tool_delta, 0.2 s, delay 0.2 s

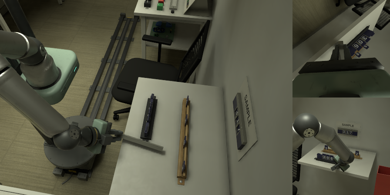R -104 744 390, 59 71 40, 26 -63 73, 15. Base. Camera 785, 0 79 61, 100 0 0

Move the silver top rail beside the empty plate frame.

R526513507478474536485 B500500500
